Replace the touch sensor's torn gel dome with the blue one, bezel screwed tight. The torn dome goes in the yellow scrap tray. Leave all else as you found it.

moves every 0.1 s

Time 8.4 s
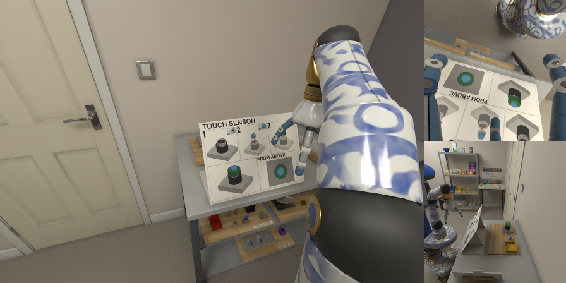C529 R561560343500600500400500491142t500418647i571541647m429541647e539538275 E495530

hold
R500499500
R500496500e500496500
R500491500e500491500
R500487500e500487499
R500484500e500483499
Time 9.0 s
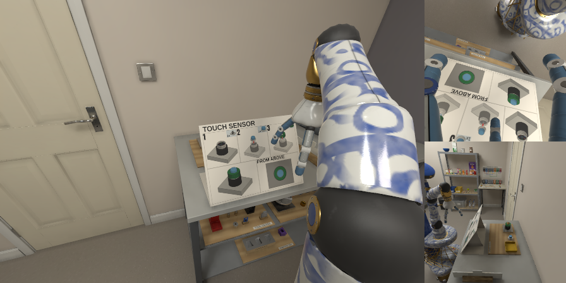C529 R561560343500600499400500491142t500418647i571541647m429541647e539538276 E495530

R500481500e500480499
R500478500e500479501
R500474500e500480504
R500475500e500480503
R500478500e500480501
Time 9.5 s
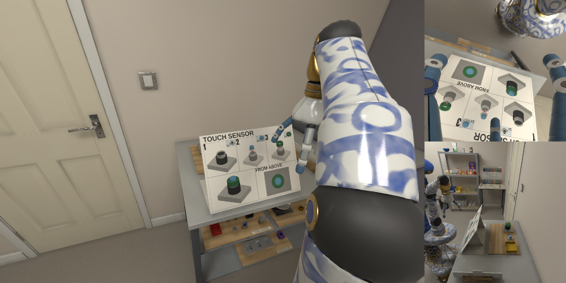C529 R561559343501600500400500491142t500418647i571541647m429541647e539538276 E495530

R500479500e500480501
R500480500e500480500
R500481500e500480499
R500480500e500480500
R500480500e500480500
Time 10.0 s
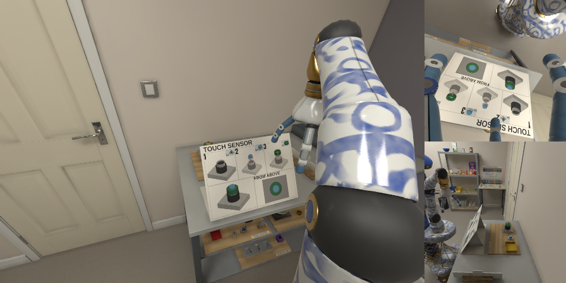C529 R561558343500600500400500491142t500418647i571541647m429541647e539538277 E495530

R500480500e500480500
R500480500e500480500
R500481500e500480499
R500480500e500480500
R500480500e500480500
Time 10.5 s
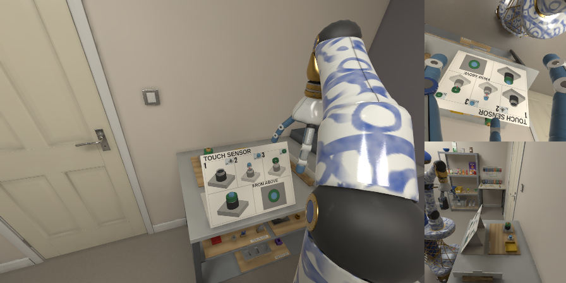C529 R561559342500600499400500491142t500418647i571541647m429541647e539537276 E495530

R500481500e500480500
R501481500e500480499
R500480500e500480500
R500479500e500480501
R500480500e500480500
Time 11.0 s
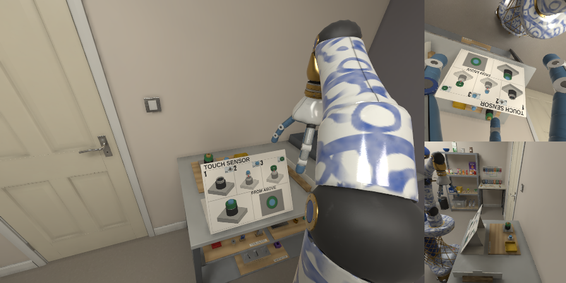C529 R561558343500600499400500491142t500418647i571541647m429541647e539538277 E495530

R500480500e500480499
R500480500e500480499
R500479500e500480500
R500479500e500480501
R500480500e500480500
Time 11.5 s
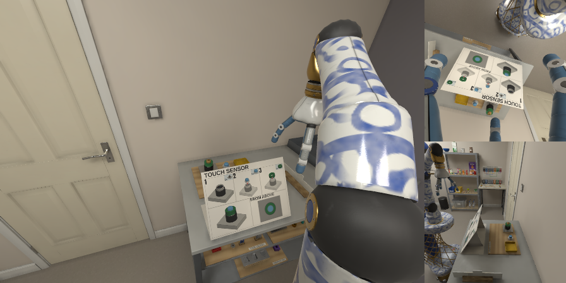C529 R561558343500600499400500491142t500418647i571541647m429541647e539538277 E495530

R500481500e500480499
R500480500e500480500
R500480500e500480500
R500482500e500480499
R500485500e500480497
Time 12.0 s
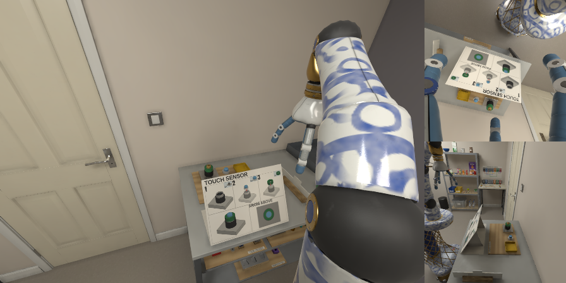C529 R561559343500600499400500491142t500418647i571541647m429541647e539538276 E495530

R500489500e500483496
R500493500e500490498
Re500497500
hold
hold
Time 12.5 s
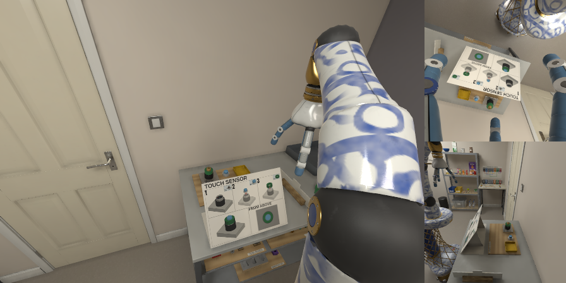C529 R561560343500600499400500491142t500418647i571541647m429541647e539538275 E495530

E501509
E505532
E511563
E515587
E515592
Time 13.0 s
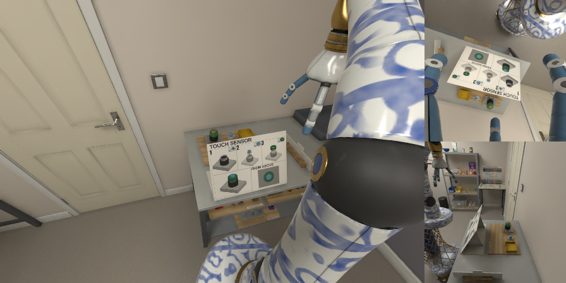C542 R565556342500600499400500495142t500418647i571541647m429541647e540533276 E498542

E512574
E507544
hold
hold
hold
hold
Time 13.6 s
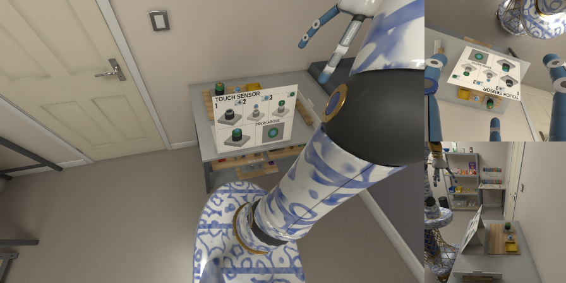C557 R569551343500600499400500499142t500418647i571541647m429541647e542528278 E500557

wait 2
B500501500
B501506499
R500499500 B503513497
B504521496
B505529495
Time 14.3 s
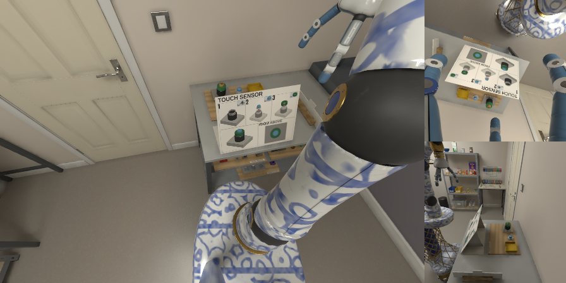C557 R569551343500600499400500499142t500418647i571541647m429541647e542528278 E500557

B506535493
B507541491
B509546491
B510550490
B510553489
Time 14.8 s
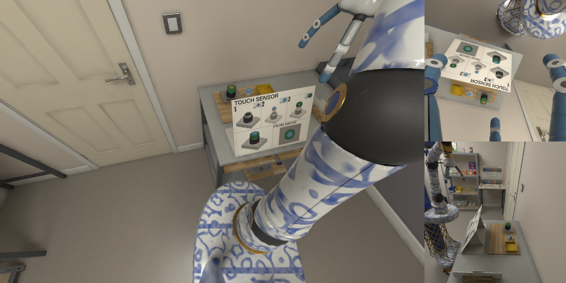C557 R569551343500600499400500499142t500418647i571541647m429541647e542528278 E500557

B510556489
B510556489
B510556489
B510555490
B510552490
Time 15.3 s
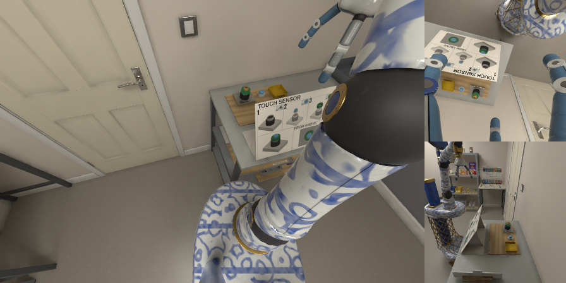C557 R569551343500600499400500499142t500418647i571541647m429541647e542528278 E500557

B509548490
B508544491
B507539493
B506532494
B505525495
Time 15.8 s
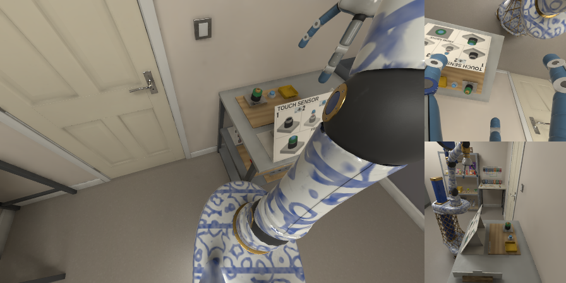C557 R569551343501600499400501499142t500418647i571541647m429541647e541528278 E500557

B503518496
B501510498
B501504498
B503504494
B505509486
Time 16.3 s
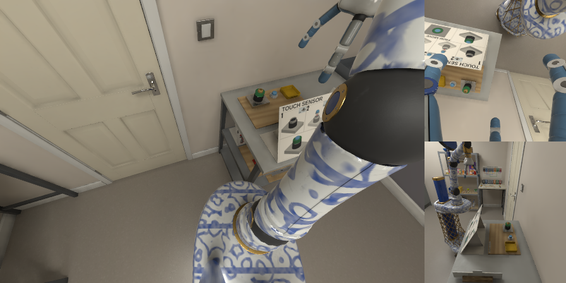C557 R569551343500600500400500499142t500418647i571541647m429541647e542528279 E500557

B508514478
B511519471
B513524463
B516529456
B519534450
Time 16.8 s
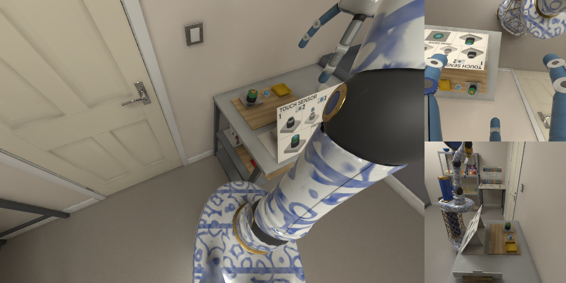C557 R569551343500600500400500499142t500418647i571541647m429541647e542528278 E500557

B521537443
B524540438
B526544433
B527547429
B529549426
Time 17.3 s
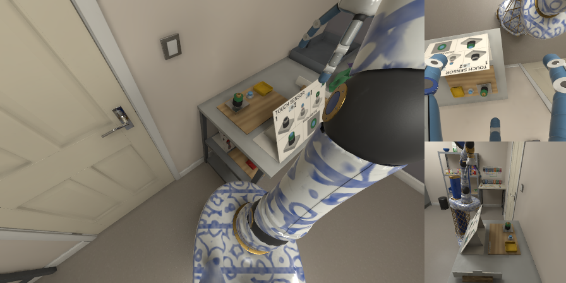C557 R569551343500600499400500499142t500418647i571541647m429541647e542528278 E500557

B530551423
B531552420
B532552419
B532553419
B532553419
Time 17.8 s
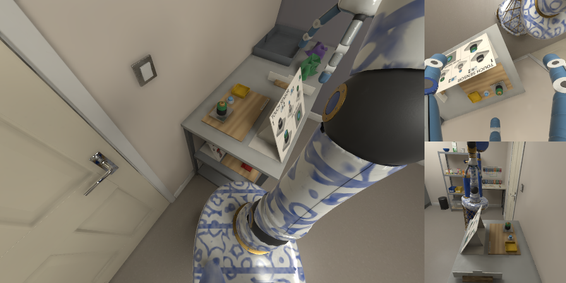C557 R569551343500600499400500499142t500418647i571541647m429541647e542528278 E500557

B532552420
B530551422
B529549425
B528547428
B527545432
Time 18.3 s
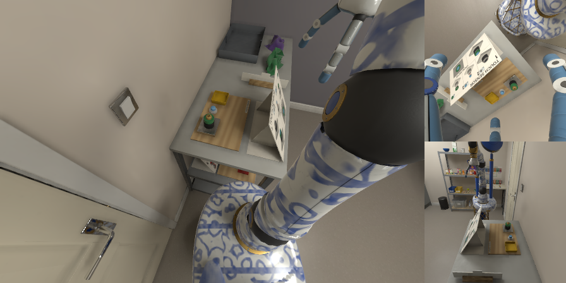C557 R569551343500600500400500499142t500418647i571541647m429541647e543528278 E500557

B524542437
B522538442
B520535447
B517531454
B514526461
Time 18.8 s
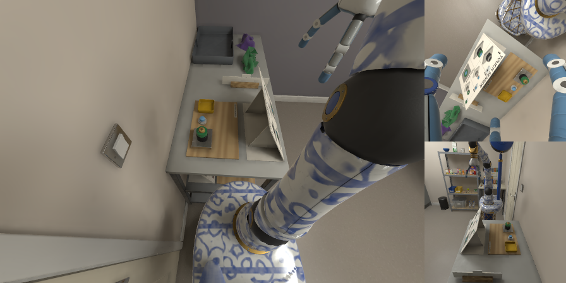C557 R569551343500600499400500499142t500418647i571541647m429541647e541528279 E500557

B512521468
B509516476
B506511484
B503506491
hold
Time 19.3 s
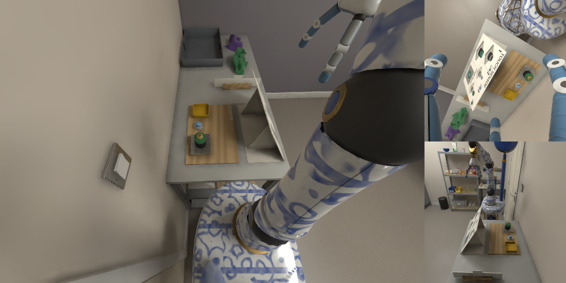C557 R569551343500600499400500499142t500418647i571541647m429541647e542528278 E500557

hold
hold
hold
R489506502500510500500t500503500i498499500m502499500
R478513505500522500500t500508500i493496500m507496500
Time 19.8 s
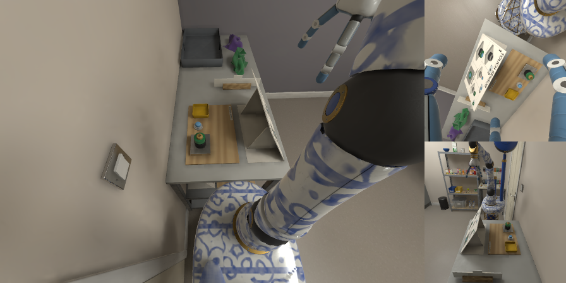C557 R569551344500600500400500501142t500418647i571541647m429541647e542528277 E500557

R469517507500530500500t500512500i490494500m510494500
R464520508500535500500t500510500i491495500m509495500
R461522509500539501500t500508500i491495500m509495500
R458523509500542501500t500506500i491495500m509495500
R457524510500543501500t500505500i491495500m509495500
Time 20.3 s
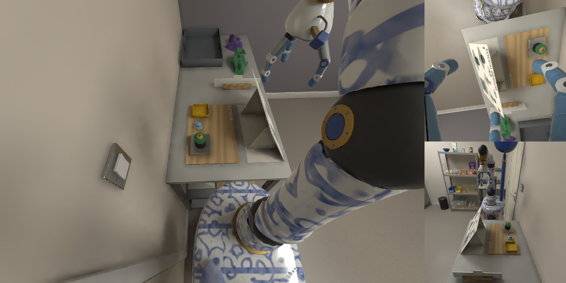C557 R547563348501600499426501568114t500434647i556532647m444532647e539528272 E500557

R457524510501542501500t500506500i491495500m509495500
R457524510501542500500t500507500i491495500m509495500
R457525510500543501500t500507500i491494500m509494500
R457525510500543501500t500508500i491495500m509495500
R458524510500543501500t500508500i496498500m504498500
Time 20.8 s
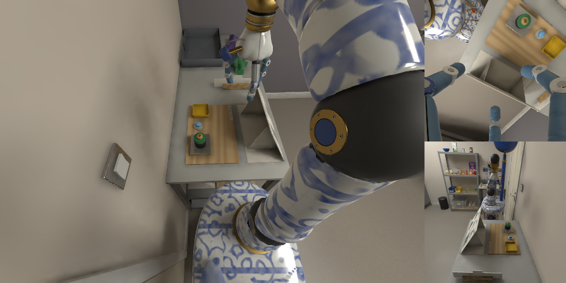C557 R523577353501600499499501600086t500444647i542524647m458524647e536528275 E500557

R457524510501543501500t500508500i497498500m503498500
R457525510501542501500t500508500
R458526510500542501500t500504499i489494498m511493498
R459527510500543501500i499500500m501499500
R462531509501543501500t500501500i501501500m499501500
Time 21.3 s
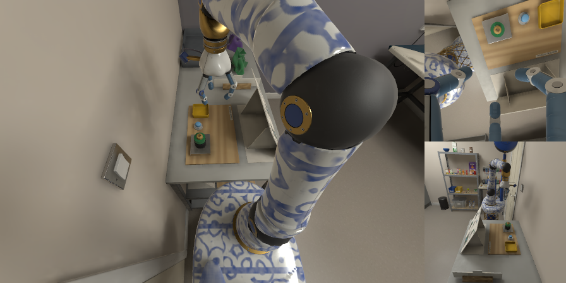C557 R500592359501600499573500568068t500454646i535520646m465520646e531530284 E500557

R465535508501543501500
R471539507501543501500
R477544506500542501500
R484546504500542501500
R490547504501542500500
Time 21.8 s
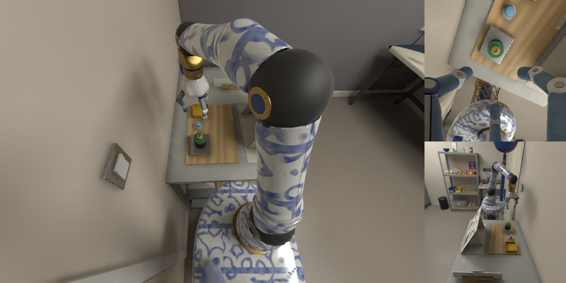C557 R485615362500600499600500494074t500455647i539523647m461522647e523533293 E500557

R496545502501539500500
R499542501501536501500
R501537501501532501500
R501532501500527500500
R500526500500522500500
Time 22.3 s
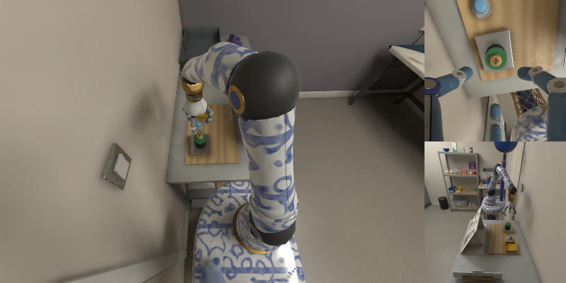C557 R483635362500600500578500438074t500455647i539523647m461522647e517537298 E500557

R500521500501518500500
R501512500501510500500
R501503500500503500500
hold
hold
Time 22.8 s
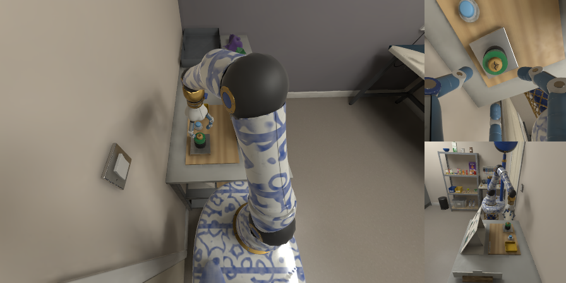C557 R483643362500600500563500422074t500455647i539523647m461522647e515538300 E500557

R501512502500501500500
R501525504
R501532504500502500500e486511511
R501532502e481512508
R501529500501501500500e482511507
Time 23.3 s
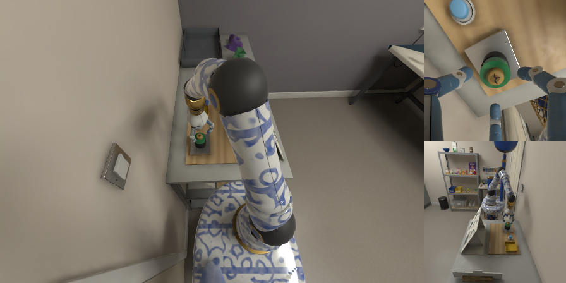C557 R484656364500600499561499421074t500455647i539523647m461522647e509543304 E500557

R501525500501502500500e485510506
R500520500e487509504
R500515500500502500500e491507503
R500508500e496504502
Re499500500
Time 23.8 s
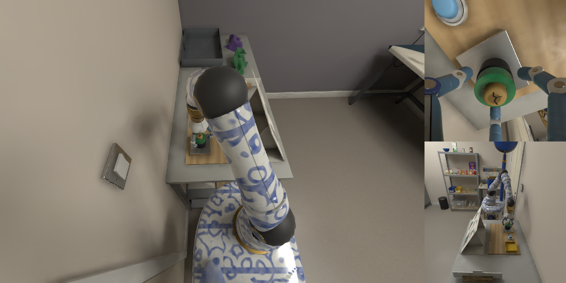C557 R484666364500600500558500419074t500455647i539523647m461522647e504548307 E500557

hold
R500500499t500503500i498498500m502498500
Rt500509500i493496500m507496500
Rt500512500i490494500m510494500
Rt500505500i496498500m504498500
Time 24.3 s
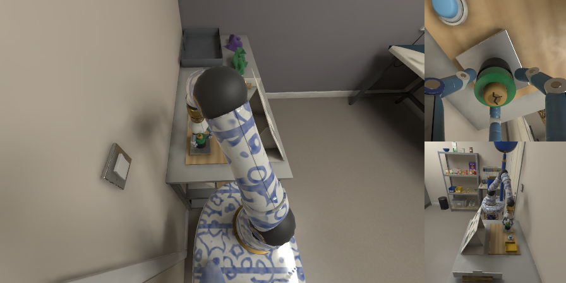C557 R484666364500600500558500419060t500463647i533519647m467519647e503548307 E500557

Rt500508498i489494497m511494497
Rt500518494i478487491m522488491
Rt500527489i468481483m533481483
Rt500528488i467481482m533481482
Rt500526489
Ri469482483m531482483
Rt500525490i469483484m531482484
Rt500524490
hold
Ri470483485m530483485
hold
R501498500
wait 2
R501498500500495500500
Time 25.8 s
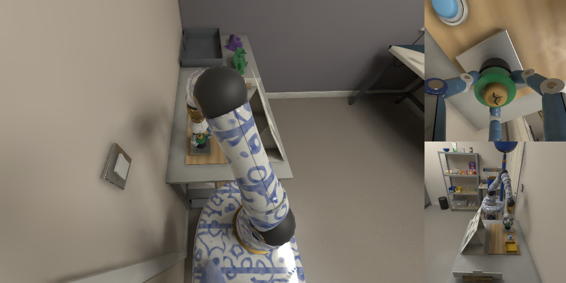C557 R484666364500600500559500419051t500467646i529517646m471516646e504548307 E500557

R501498500500491500500
R501498500500488500500
R500498500501485500500i471483485
R500498500501483501500
R501498500500482501500
